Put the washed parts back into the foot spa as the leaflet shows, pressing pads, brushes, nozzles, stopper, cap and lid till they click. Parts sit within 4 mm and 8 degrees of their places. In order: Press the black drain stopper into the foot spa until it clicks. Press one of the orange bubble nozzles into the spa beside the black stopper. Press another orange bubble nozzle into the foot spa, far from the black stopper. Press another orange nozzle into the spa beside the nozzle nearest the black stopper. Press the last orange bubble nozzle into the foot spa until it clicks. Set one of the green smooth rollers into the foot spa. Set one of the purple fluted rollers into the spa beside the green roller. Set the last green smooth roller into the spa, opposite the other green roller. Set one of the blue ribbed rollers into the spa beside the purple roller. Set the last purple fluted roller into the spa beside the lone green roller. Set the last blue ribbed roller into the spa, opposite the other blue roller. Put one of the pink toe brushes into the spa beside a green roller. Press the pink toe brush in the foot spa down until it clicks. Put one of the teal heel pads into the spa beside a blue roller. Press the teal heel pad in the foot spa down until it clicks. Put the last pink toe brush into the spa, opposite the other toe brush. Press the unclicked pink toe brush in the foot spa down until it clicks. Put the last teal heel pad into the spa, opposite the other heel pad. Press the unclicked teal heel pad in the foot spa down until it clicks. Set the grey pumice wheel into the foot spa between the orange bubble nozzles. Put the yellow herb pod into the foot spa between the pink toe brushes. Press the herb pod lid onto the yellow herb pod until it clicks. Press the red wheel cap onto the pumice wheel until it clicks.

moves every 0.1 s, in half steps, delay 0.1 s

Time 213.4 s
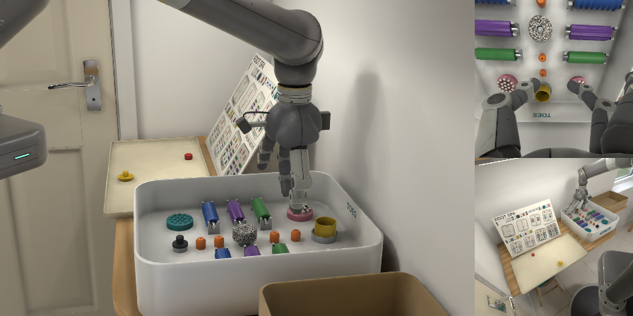C520 R522608496500600502485498599049t500463676i530623658m500535678r470624657e431502485

R404476580e437436520
R407480584501498502500
R409484587
R410488589
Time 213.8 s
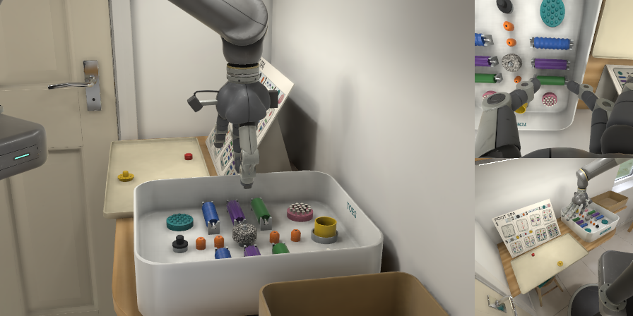C520 R501603513501600502484498599048t500463675i530625657m500535678r470624657e416487490

R410494589502498503500
R410502589
R412508587
R414514591501498502500
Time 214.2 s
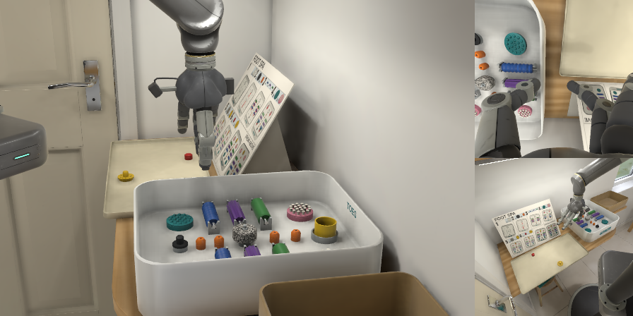C520 R480602532500600503483497598048t500463675i530625657m500535678r470624657e404478499

R416520590
R416522590
R416522590503498501500
R416524590
